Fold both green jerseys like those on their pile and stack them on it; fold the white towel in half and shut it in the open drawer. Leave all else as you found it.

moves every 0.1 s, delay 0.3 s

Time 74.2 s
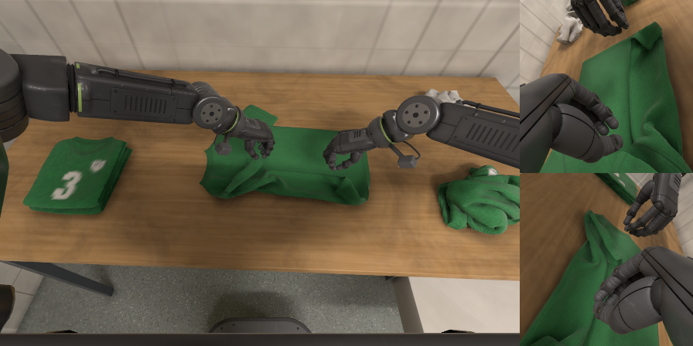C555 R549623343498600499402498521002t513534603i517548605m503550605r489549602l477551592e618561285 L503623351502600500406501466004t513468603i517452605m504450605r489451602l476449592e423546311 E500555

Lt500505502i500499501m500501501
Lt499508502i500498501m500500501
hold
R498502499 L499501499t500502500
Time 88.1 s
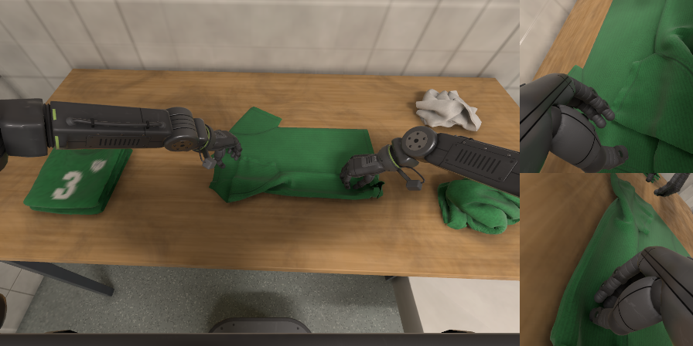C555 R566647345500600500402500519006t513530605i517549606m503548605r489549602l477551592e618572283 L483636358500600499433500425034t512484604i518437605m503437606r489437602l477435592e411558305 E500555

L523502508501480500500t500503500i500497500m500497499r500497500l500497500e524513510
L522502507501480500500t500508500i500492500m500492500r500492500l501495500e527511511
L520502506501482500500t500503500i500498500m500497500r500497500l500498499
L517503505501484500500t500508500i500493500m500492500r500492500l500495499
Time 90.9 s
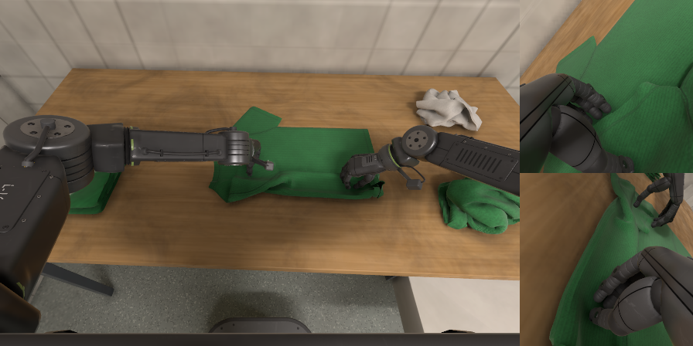C555 R566647345500600500402500519006t513530604i518548605m504549605r489549602l477551592e618571283 L498646362500600500477500403052t512492605i518428605m503428605r489429602l477427591e428573310 E500555

L498500496t500495500i500505500m500505500r500505500l500504500
Rt499500501 L498500496i500504500m500505500r500504500l500503500
Rm500501501 L499500496t500496500i500505500m500505500r500505500l500505500
L499500496t500496500m500505500
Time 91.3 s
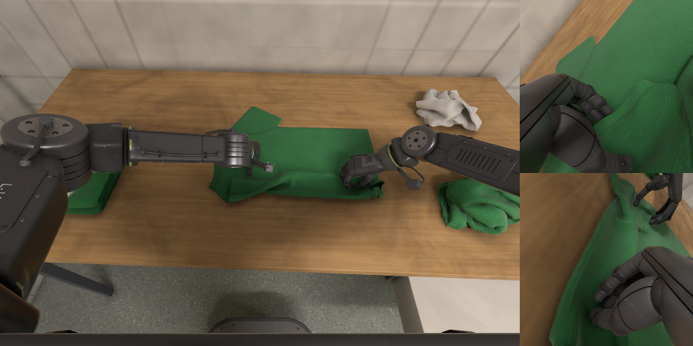C555 R566647345500600500402500519006t513530604i518548605m503549605r489549602l477551592e618571283 L497646361500600500477500403043t512489605i518433605m503432605r489433602l477432592e427572310 E500555

L499500496t500496500i500505500m500505500r500505500l500505500
Rt500499500i501501501 L498499496t500496500i500504500m500505500
L498499495t500496500i500505500m500505500r500505500l500505500
R500500499 Lt500496500m500505500
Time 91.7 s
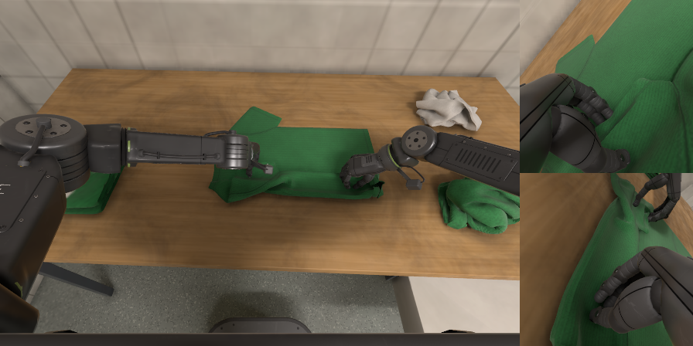C555 R566647345500600500402500519006t512530605i517549605m503549605r489549602l477551592e618571283 L497646360500600500477500403033t513484605i518439605m504438605r489438602l477437592e427572310 E500555

L499500495t500496500i500505500m500505500r500505500l500505500
Rt500499499 L499500496t500495500m500504500
L499500495t500495500i500505500m500505500r500505500l500505500
L498499496t500495500
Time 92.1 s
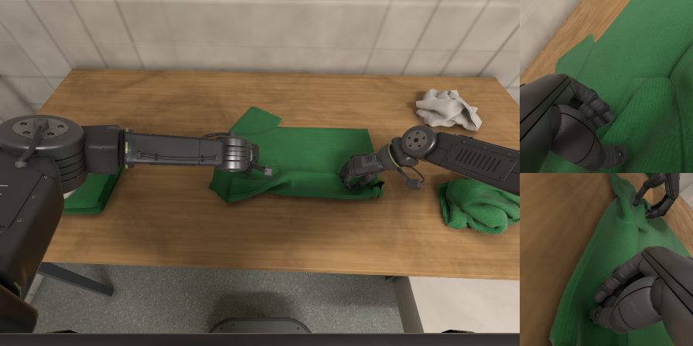C555 R566647345500600500402500519006t513530605i518548606m503549605r489549602l477551592e618571283 L497646359500600500477500403025t513480605i517443605m504443605r489443602l477441592e426572310 E500555

L498499496t500495500i500505500m500505500r500505500l500505500
R499501499 L498499496t500495500
L499500496t501492497i500505498m500502499r500506500l500506500
L499500496t502480492i499511496m500506498r500506500l500506500
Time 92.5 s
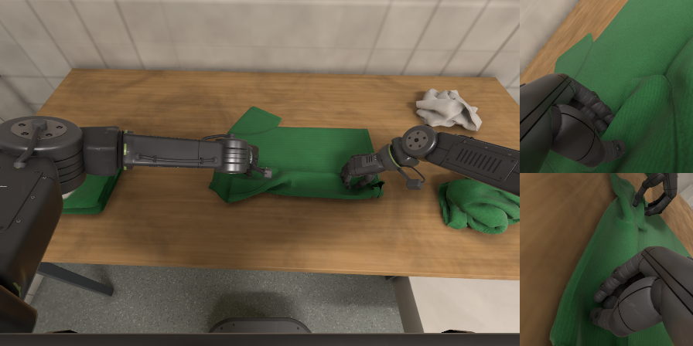C555 R566647345500600500402500519006t513530604i518549606m503549605r489549602l477551592e618571283 L497646357500600500477500403013t513474605i517449605m504449605r489448602l477447592e425573309 E500555

R500501499t500499501 L499500496t504471485i499516493m500509496r500506500
Ri500501500 Lt503473486i499515494l500503500
Rt500500501 L499499498i500516493
Rm501500500 Lt504474486l500501500
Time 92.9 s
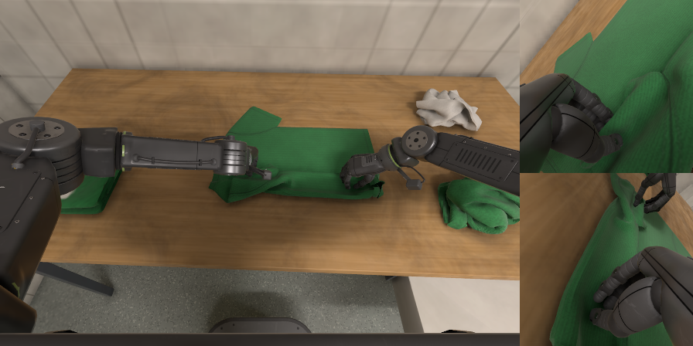C555 R566647345500600500402500519006t513530604i518548606m503549605r489549602l477551592e618571283 L496646356500600500477500403002t513468603i517453604m504452605r489454602l477452592e425573309 E500555

Lt505474486i502517493m501507497r500501500l500501500
Ll500501500
Lt504473486m501508497l500501500
Lt502473485r500501500l500501500
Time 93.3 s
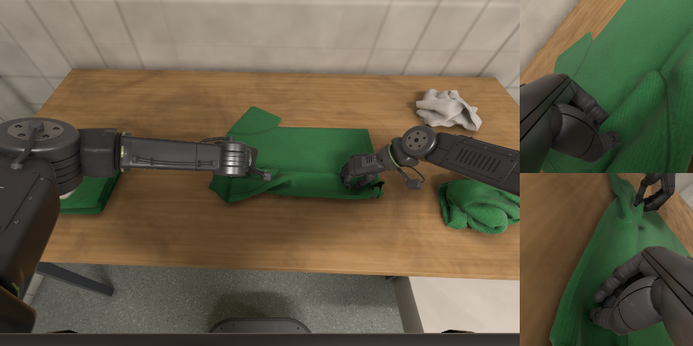C555 R566647345500600500402500519006t513530605i518549605m504549605r489549602l477551592e618571283 L496646356500600500477500403000t512466603i514453605m503454604r489457602l477455592e424573309 E500555

Rm499501500 Lr500502500l500502500
Rt499499500 Lt504475486m501510496
L499500499i492513494
hold
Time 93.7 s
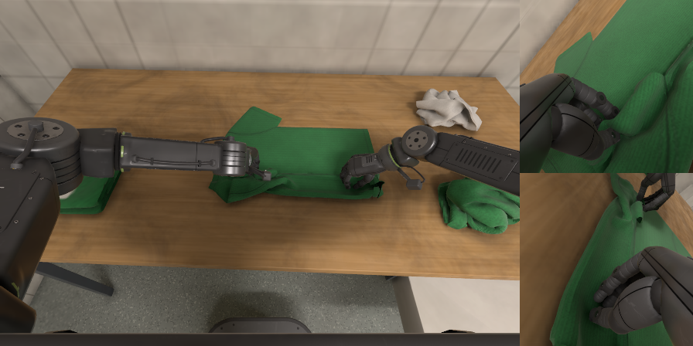C555 R566647345500600500402500519006t513530605i518549605m504549605r489549602l477551592e618571283 L496646356500600500477500403000t513463602i524456604m503453605r489459603l476457592e424573309 E500555

Li492514494
L499498498
Rm500500501 L500495496
Ri499500500 L500490494501500500500t504474486i494516493r500501500l500501500
L500486491502501500500i495517492
Rt500499500 L500483488503501500500i495517492m500511495
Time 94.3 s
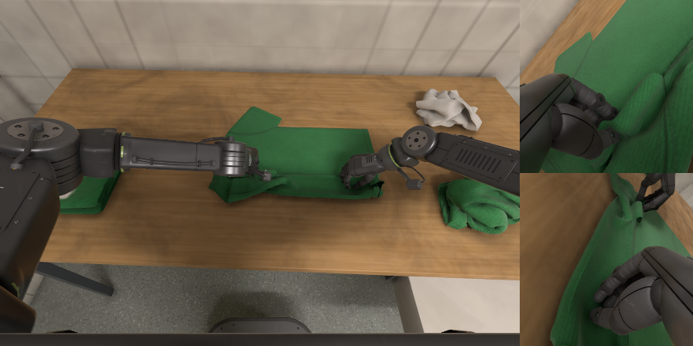C555 R566647345500600500402500519006t512530605i518549605m503549605r489549602l477551592e618571283 L496646355500600500477500403000t512463602i522455605m505453606r489460602l476458592e424573309 E500555

L500481486503502500500t506474485i497519491e492491499
Ri501501500 L500480485504502500500e492490499
Rt500499500 L501480483504502500500e492490499
L501480482504503500500
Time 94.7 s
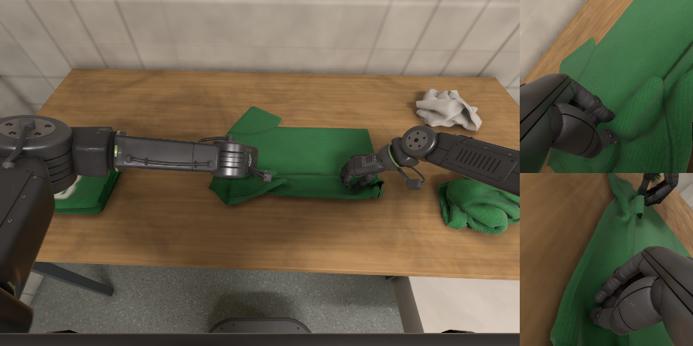C555 R566647345500600500402500519006t512530604i517548605m503548605r489549602l477551592e618571283 L496641352500600503476503403000t510463603i518454606m504452606r489460603l476459592e422571309 E500555

L501481481504503500500
L500481481504503500500
Rm500501500 L500481480504503500500
L500482479504503500500l500501500
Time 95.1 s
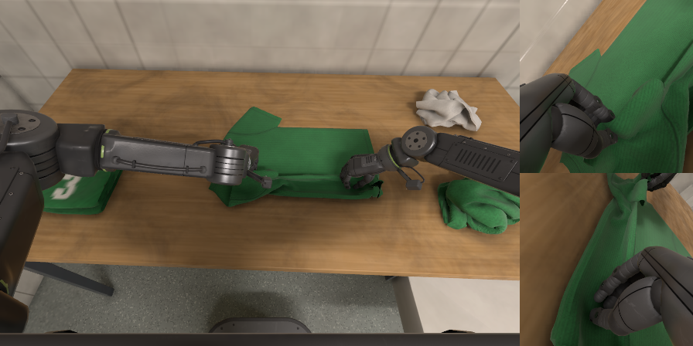C555 R566647345500600500402500519006t512530604i518549605m503548605r489549602l477551592e618571283 L497635348500600507474507404000t510463603i518454606m505452606r489460603l476459592e420568308 E500555

L501482478504503500500
L501484477505504500500e497492500
L500486477505504501500e497494500
L500489476505504501500e498499499
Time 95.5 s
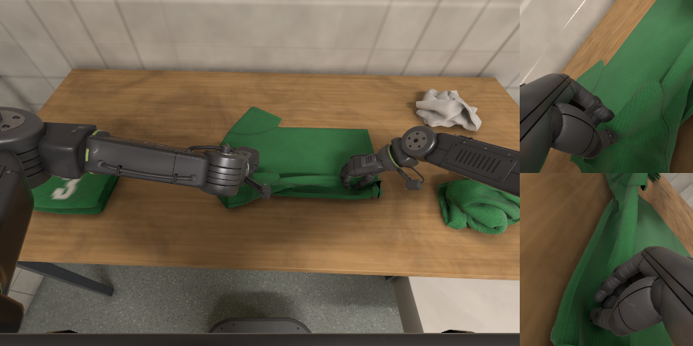C555 R566647345500600500402500519006t512530604i518549605m503549605r489549602l477551592e618571283 L497629341500599512470512405000t510463603i518454606m505452606r489460603l476459592e417567307 E500555

L500493475505504501500e499502499
L500496475505504501500
L500499474506504501500e506495504
Rt501499501 L502501473506504500500e523468515
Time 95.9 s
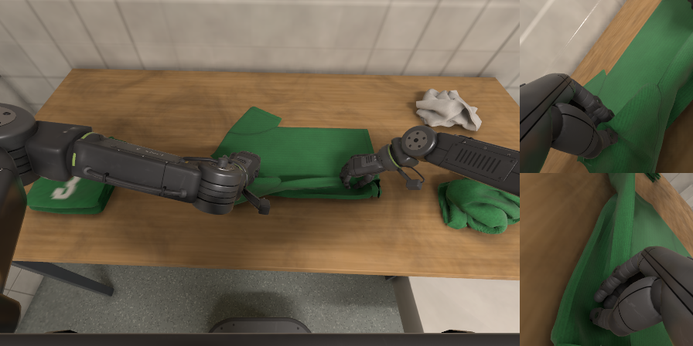C555 R566647345500600500402500519006t512530604i518549605m503549605r489549602l477551592e618571283 L498623333500598519466518408000t510463603i518454606m505452606r489460603l476460592e416565307 E500555

Re499501501 L503502471506504500500e554431525
Ri500500501m500499501 L502503472505504501500r500501500e589405524
L498504476505503502500e613403510
Rm500499500 L494502485504501503500e601427495
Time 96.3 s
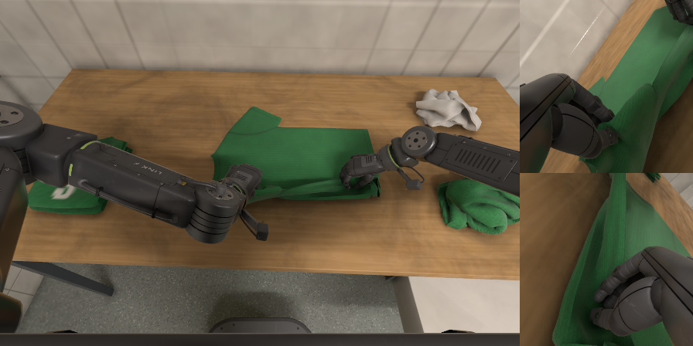C555 R566647345500600500402500519006t512530604i518549605m503549605r489549602l477551592e618571283 L499623324501596526461525411000t511463603i518454606m505452606r489460603l476460592e423556312 E500555

Le562459491
hold
R499500500
Ri499500499m500499500 L498500498
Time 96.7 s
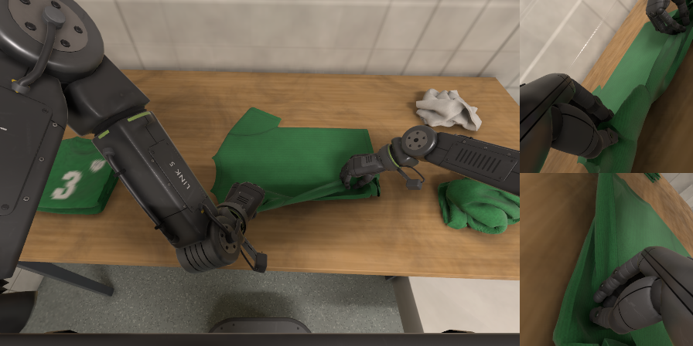C555 R565647345500600500402500519006t513530605i518548606m503549606r489549602l477551592e617571283 L499624317502595532457530415000t511463603i518453606m505452607r489461603l476460592e450533315 E500555

hold
hold
Rt500498500
hold
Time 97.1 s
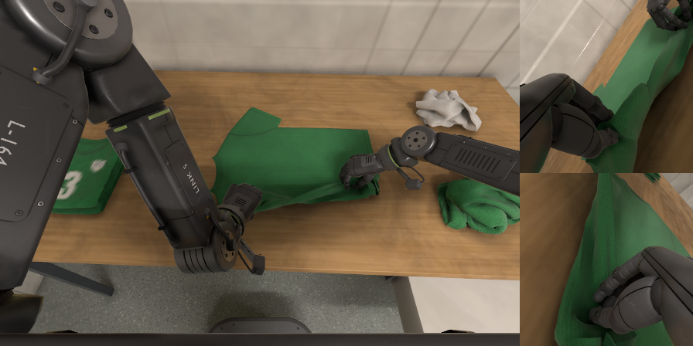C555 R566647345500600500402500519006t513530605i518549606m503548605r489549602l477551592e618571283 L498624316500595533458530414000t511463603i518453606m505452607r489461603l476460592e458529313 E500555

Ri500498500
L499500499
Rt500499500 L500499502498500500500
Ri500498499 L500498506497500500500e483496501
Rm500501500 L500496511495501500500m499513494e472497500
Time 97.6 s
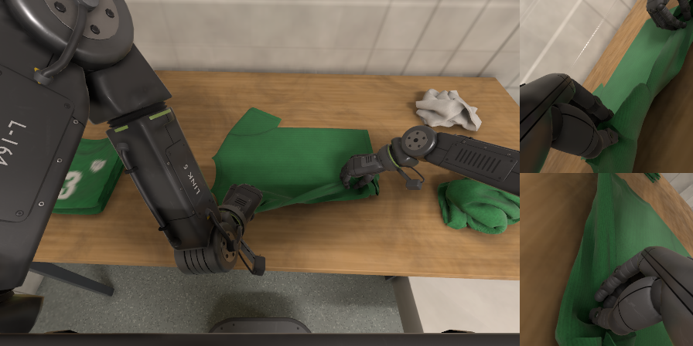C555 R566647345500600500402500519007t513530605i517550606m503548605r489549602l477551592e617571283 L498625316500595533457530414000t511463603i518453606m505452607r489461603l476460592e458529313 E500555

Ri500498499 L499496516494501499500e464498500
L499496520493501499500e461499499
L500496523492501499500t507473485e461501498
R500501499 L500497524492501500500e465503497
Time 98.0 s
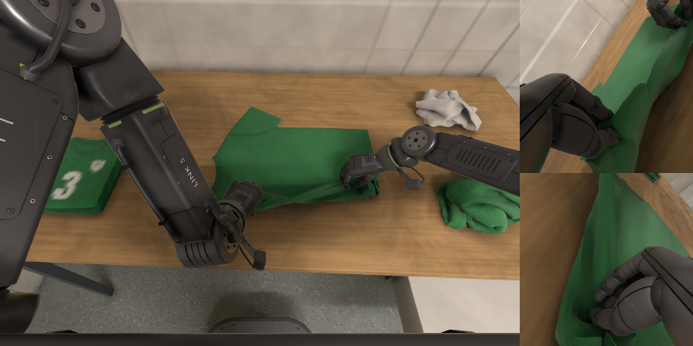C555 R565647345500600500402500519006t513530604i517548605m503549605r489549602l477551592e617571283 L498624319500596529457526413000t510463603i518453606m503452607r489461603l476460592e451528313 E500555

L501497524493501500500e467505498
Ri500499500 L500499524493501500500e472508498
L500500524494502499500i498521491e475510498
L499503524494502499500e479512499
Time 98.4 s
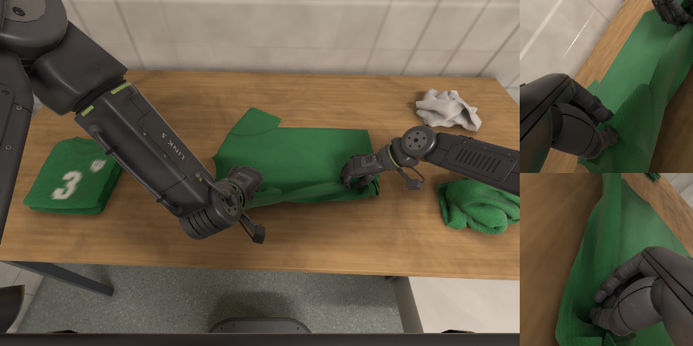C555 R566647345500600500402500519006t513530604i518548605m503549605r489549602l477551592e618571283 L498623327500598520456518412000t510463603i518453606m501453606r489461603l476460592e439528312 E500555

L499505525494502499500e482514500
L499507525495502500500t507472484e485516501
Rt499499500 L499509524495502500500m503512494e487517501
L499510523496502500500e489518501
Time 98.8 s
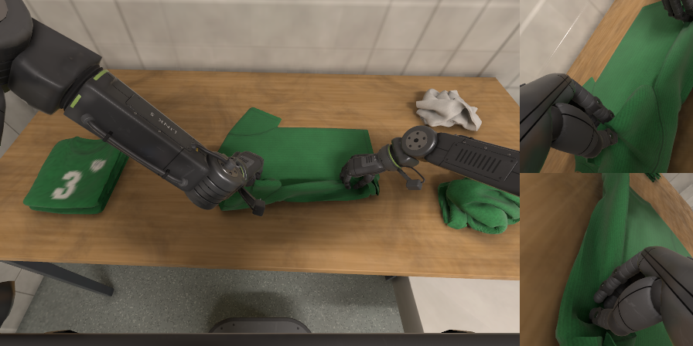C555 R566647345500600500402500519006t513530604i518548605m503549605r489549602l477551592e618571283 L499624334500599513455512411000t510463603i518454606m501453606r489461603l476460592e434530312 E500555

L499511522496502500500e493521502
Ri500501500 L499511521497502500500i497520490e494520502
L499512519497502500500m499513493e495520502
L499513518e496523502
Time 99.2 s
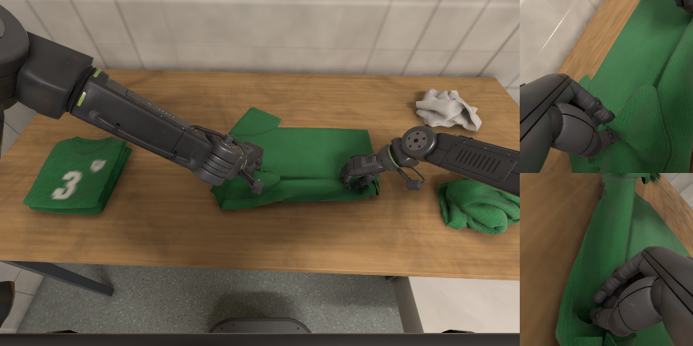C555 R566647345500600500402500519005t513530604i518548605m503549605r489549602l477551592e618571283 L499627343500600507453506412000t511463603i519455606m505453607r489461603l476460592e430536312 E500555

Rt500499501 L498514518498501499500e498523502
L498515517499501499500e497523501
Ri500501501 L498516516499502500500e498525501
L499517515e501527501
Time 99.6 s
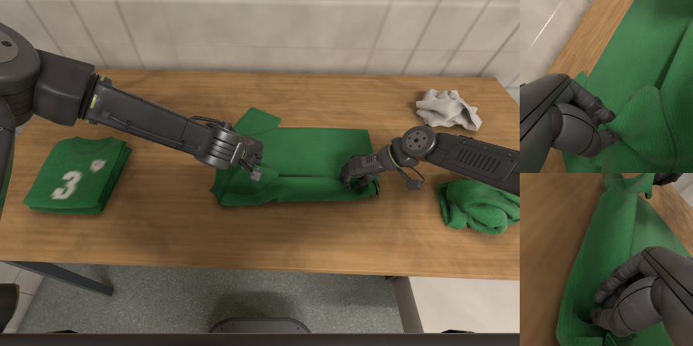C555 R566647345500600500402500519006t513530604i518548605m503549605r489549602l477551592e618571283 L498632350500600502451502413000t511463603i519455606m506453607r489461603l476460592e428545313 E500555

L499519514499501500500
Rt499499500 L499519513
L499517511500501499500
Rm499500501 L499515508
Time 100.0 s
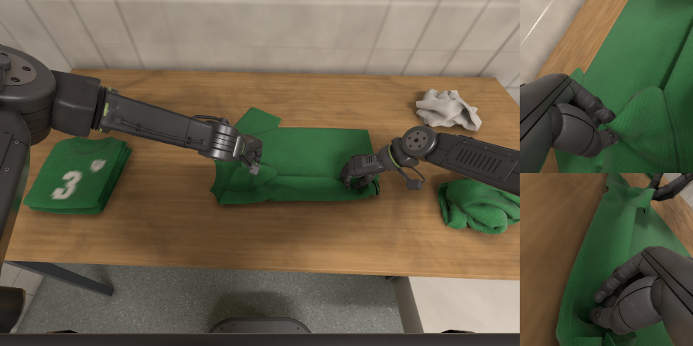C555 R566647345500600500402500519005t513530605i518548605m503549605r489549602l477551592e618571283 L498637356500600500449500414000t511463603i519455606m506453607r489461603l476460592e428553313 E500555

L499511506500501500500
Ri501502500 L499507503
hold
hold
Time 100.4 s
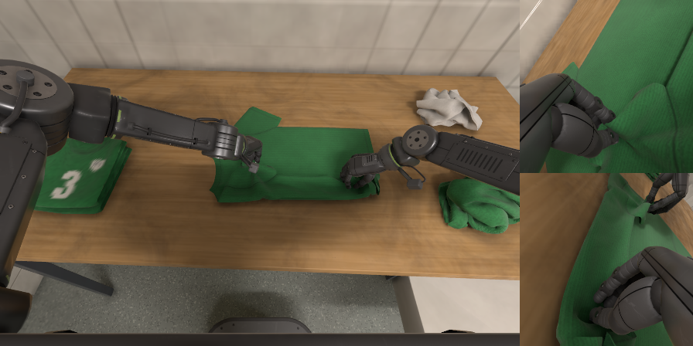C555 R566646345500600500402500519005t513530605i518548606m503549605r489549602l477551592e618571283 L498643360500600500448500414000t511463603i519455606m506453607r489461603l476460592e430556314 E500555

Rm501501500
hold
Ri500501500
Rt500498500 L499499500
L500499502
Ri499501501 L500499504501500500500
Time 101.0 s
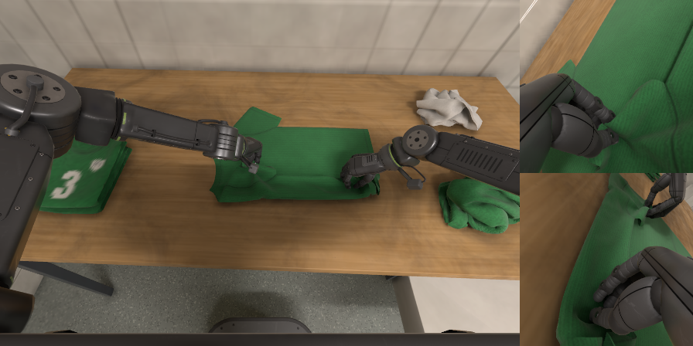C555 R566646345500600500402500519005t512530605i518549605m504549605r489549602l477551592e618571283 L498645361500600499448499415000t511463603i519455606m506453607r489461603l476460592e430557314 E500555

L501500506
L501500506t505475486i497518492m498512494l500499500
L501500506t503487494i498509495m498506496r500495500l499496500
L501500506t502502500i498499499m498500498r500490500l500490500
L501500506t503510501i499491500m501495498r500489500l500485501
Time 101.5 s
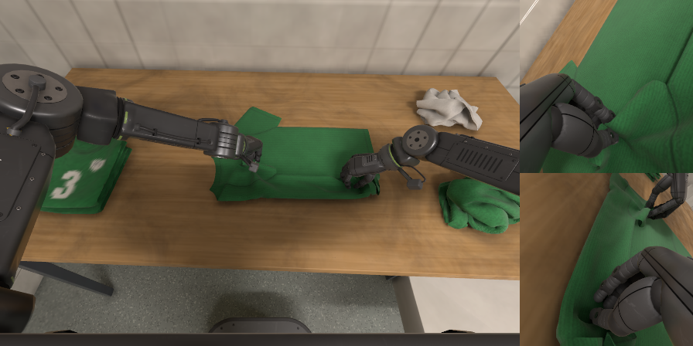C555 R566646345500600500402500519006t513530604i518549605m504549605r489549602l477551592e618571283 L498644362500600500448500415000t511463603i519455606m506453607r489461603l476460592e431557314 E500555

Rt500499501 L502500505t503508502i499496499m501498499r501494500l501493500
L502500505t503513501i499492499m501493499r501493499l500494500
L501500504t501506500i500498499m500497500r500495500l501497499
L501500504t500508500i500493500m500493500r500493500l500493500
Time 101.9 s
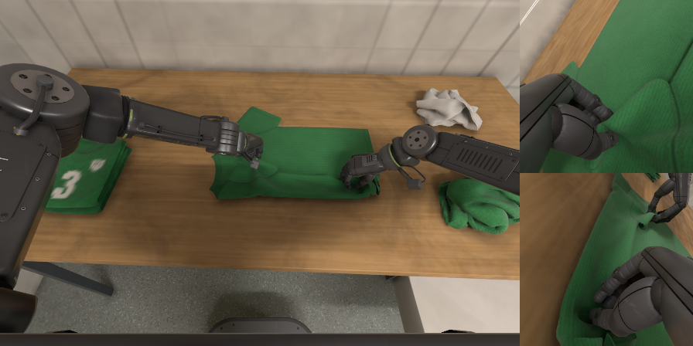C555 R566646345500600500402500519006t513530604i517548606m504549605r489549602l477551592e618571283 L499645365500600500448500415006t512469604i518450606m503450605r489452603l476449592e433557315 E500555

L502500504t499502500i500497500m500497500r500495500e503506500
L502500504t499506500i500493500m500493500r500492500l500492500e503507500
L502500503i500496500e503506500
Rm499501500 L501500503t500507500i500493500m500493500r500492500l500492500e503504500
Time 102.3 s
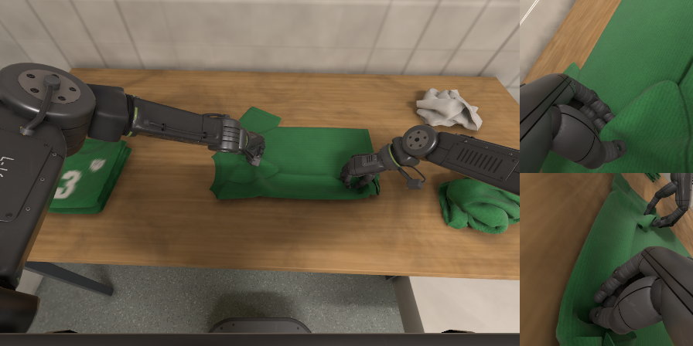C555 R566646345500600500402500519005t513530605i517548606m504549605r489549602l477551592e618571283 L499645367500600500448500415021t513478604i517444605m504444605r490445602l477443592e435558315 E500555

L501500503t500503500i500497500m500497500r500496500l500497500
L501500502t500507500i500493500m500494500r500493500l500494500
Ri501502500 L502500502t500504500i500496500m500496500r500497500l500497500
Rt500498500 Lt500508500i500493500m500493500r500493500l501495500
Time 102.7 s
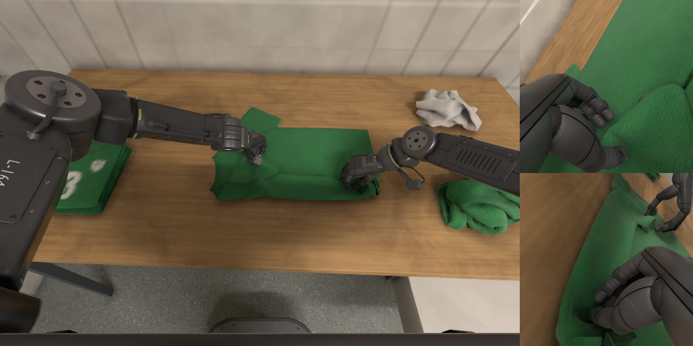C555 R566647345500600500402500519006t513530605i517548606m503549605r489549602l477551592e618571283 L500646368500600500448500415033t513483604i517438605m504438605r490437602l477435592e435560315 E500555

Rm501500501 L502500501t500503500i500497500m500497500r500497500l500497500
L502500500t500507500i500494500m500493500r500493500l500493499
L502499500t500503500i500497500m500497500r500497500l500496500
Ri500501500 L502499500t500507500i500494500m500493500r500494500l500494499
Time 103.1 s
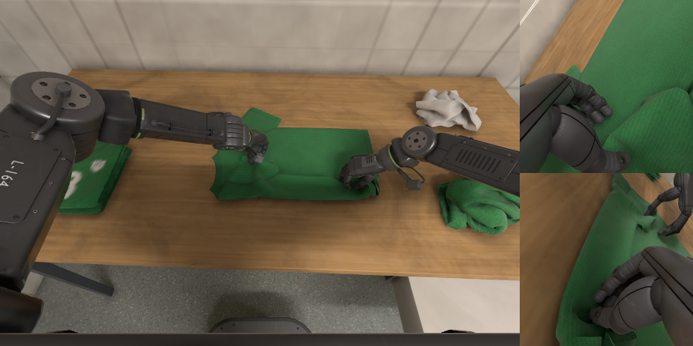C555 R566647345500600500402500519006t513530605i518549605m503549605r489549602l477551592e618571283 L501646369500600500448500415046t512490604i517431605m504432605r490431602l477430592e436560315 E500555

Rt499498500 Lt500503500i500497500m500497500r500497500l500498500
L501500499t500505500i500495500m500495500r500495500l500497499
hold
Rm500501500 Ll500498499
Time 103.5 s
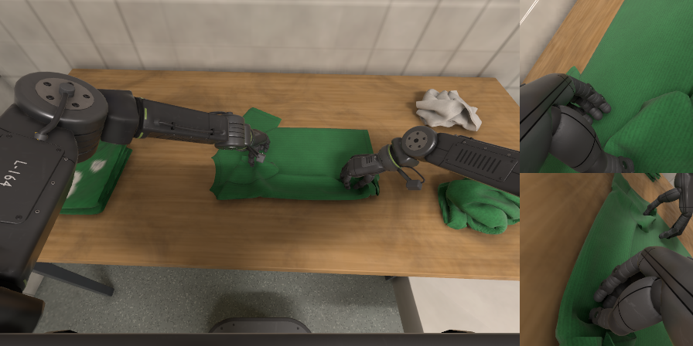C555 R566647345500600500402500519006t513530604i518549605m504548605r489549602l477551592e618571283 L502646370500600500448500415057t512495604i517426605m504426605r490426602l477424591e437560315 E500555

Ri499501501
Rt500502500i499500500m500499500r500495500l500495500
Rt501507498i500498499m500497499l500494500 L499499499
Rt501511496i500495498m500496499r500495500
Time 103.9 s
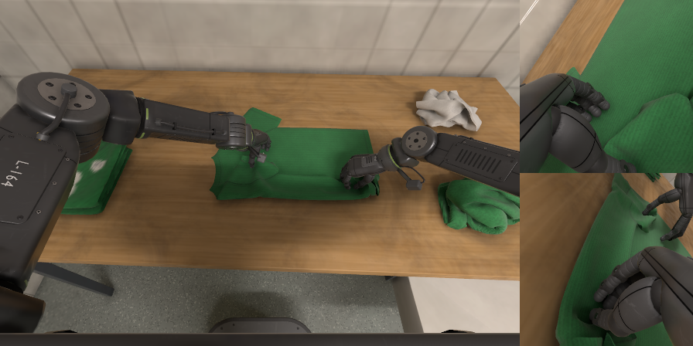C555 R566647345500600500402500519006t513530604i518549605m504548605r489549602l477551592e618571283 L502646370500600500448500415064t512499604i517422605m504422605r490422602l477422591e438560315 E500555

Rt501509497i500496499
Rt500504499i500498500
hold
Rt500499501r500499500l500499500
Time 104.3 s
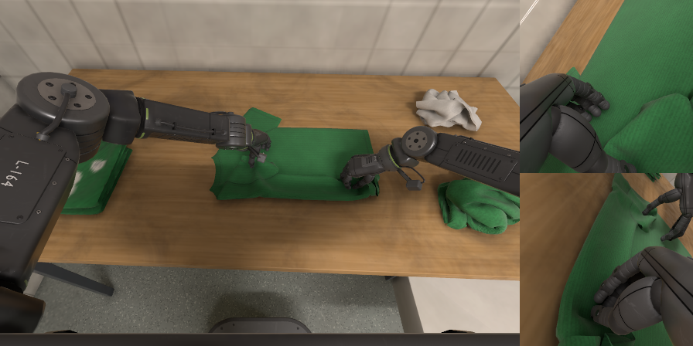C555 R566647345500600500402500519000t513537602i518546604m504546604r489544602l477546592e618571283 L502646370500600500448500415064t512499604i517422605m504422605r490422602l478424591e437560315 E500555

R499501499t500498501i499500500
Rt500497501i500501500l500498500
R499500499t500497501m500501501r500499500 L499500499
Rt500497501
Rt500497501 L500501499
R500501499t500497501i500502501 L500501499
L499501499
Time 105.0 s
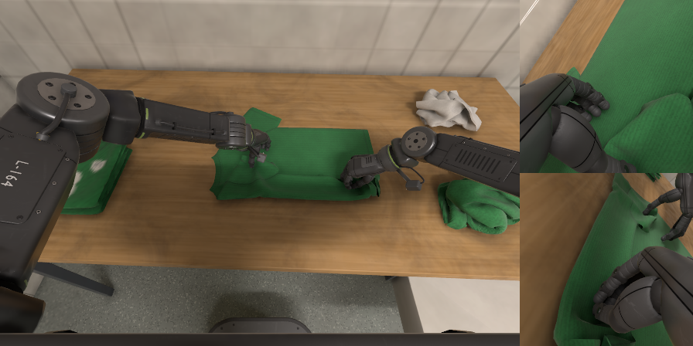C555 R566647345500600500402500519000t513535603i518546604m504545604r489542602l477543592e618571283 L502646370500600500448500415064t512499604i517422605m504422605r490422602l478424591e437560315 E500555

Rt500497501 L499501499
R499500499 L499501499
L500501499
R499501499 L500501499
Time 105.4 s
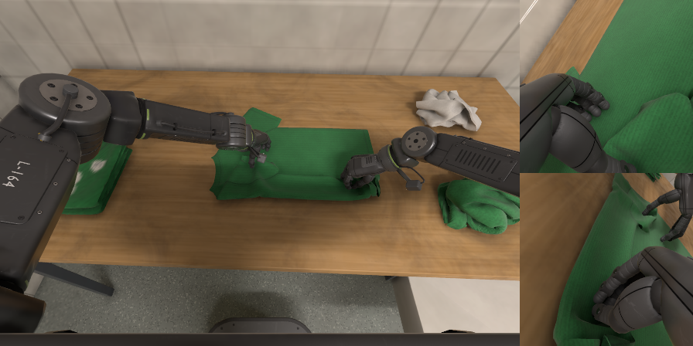C555 R566647345500600500402500519000t513534603i518546604m504545605r489542602l477543592e618571283 L502647370500600500448500415064t512499604i517422605m504422605r490422602l478424591e438561315 E500555

L499501499
hold
Lt501500500
hold
hold
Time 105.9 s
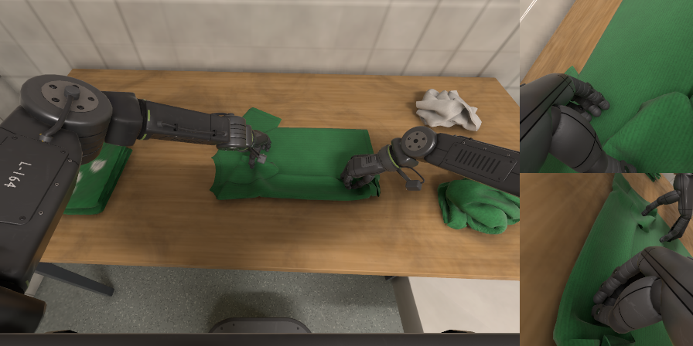C555 R566647345500600500402500519000t513534604i517546604m504545605r489542602l477543592e618572283 L502647370500600500448500415064t513499604i517422605m504422605r490422602l478424591e438561315 E500555

R500499497
R501497495
R503496493
R506497493
R511498494r500499500
R515499495
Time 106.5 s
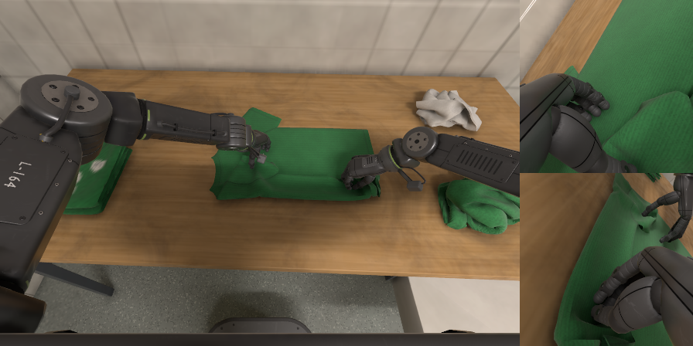C555 R566647344500600500402500519001t513533604i518547605m504545605r489542602l477543592e618571282 L502647370500600500448500415064t513499604i517422605m504422605r490422602l478424591e438561315 E500555

R518499496
R520500497
R521499497
R521499498
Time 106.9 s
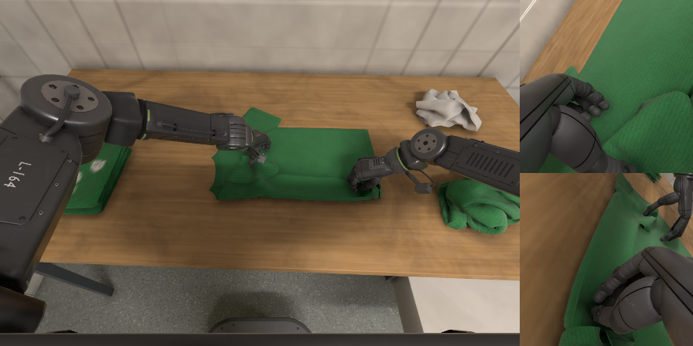C555 R571646342500600500402500519002t513532604i518548605m504546605r489541602l477543592e620570279 L502647370500600500448500415064t513499604i517422605m504422605r490422602l478424591e438561315 E500555

R521499498
R521500498 Lt500499500
R521500498
R521499499
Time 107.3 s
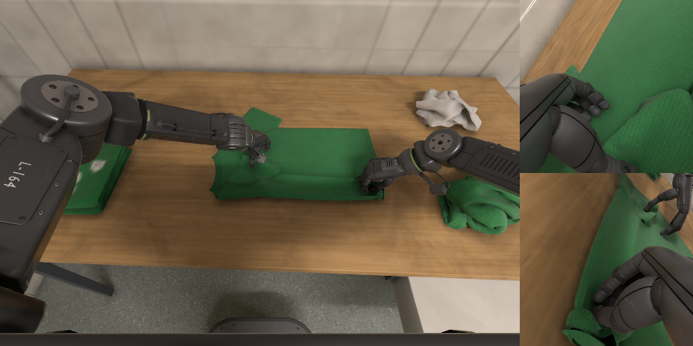C555 R579646342500600500402500519002t513532604i518548605m504546605r489541602l477543592e622570277 L502647370500600500448500415064t513499604i517422605m504422605r490422602l478424591e438561315 E500555

R521499499
R521500499
R520500498
R519500498
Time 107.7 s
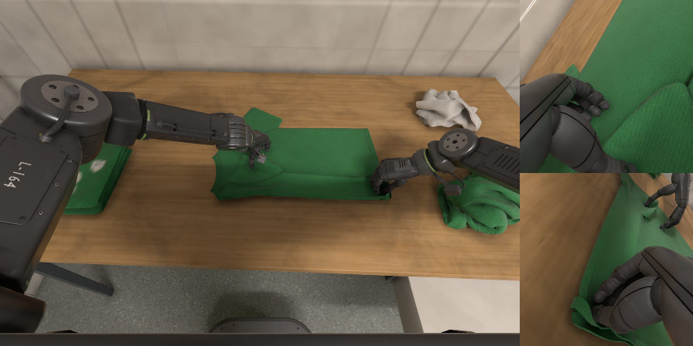C555 R586646342500600500402500519002t513532604i518548605m504546605r489541602l477543592e623570275 L502647370500600500448500415064t513499604i517422605m504422605r490422602l478424591e438561315 E500555

R517499499
R515499499 Lt500500501
R513497500t500498500m500503500r500508500l500505500e500497502 Lm499501501
R511495500r500506500l500507500
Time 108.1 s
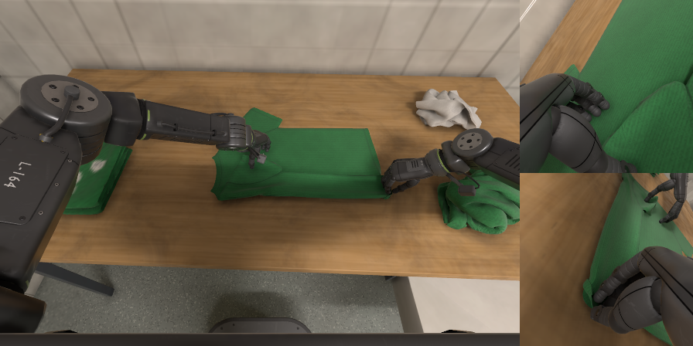C555 R593647342500600500402500519002t513532604i518548605m504546605r489541602l477543592e623570274 L502647370500600500448500415064t513499604i517422605m504422605r490422602l478424591e438561315 E500555

R508493501r500507500
Li500502500m500501500r500503500l499500500
R501497500 Lt500493500i500506500m501502499r500506500l499503501
Lt501486500i500509500m501504499
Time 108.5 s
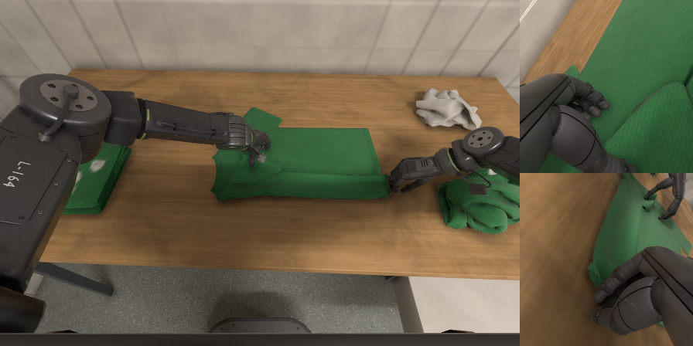C555 R597645342500600500402500519005t512530604i518548605m504548605r489547602l477548592e623569274 L502647370500600500448500415064t512499605i517422605m503423606r490422602l477424591e438561315 E500555

Lt501484500i500509501m500505500r500504500
Lt500490499i500505500m500504500r500504500l500502499
Lt500495499i500503500m500504500r500506500l500504499
Li500503499m500505500r500509500l500506499
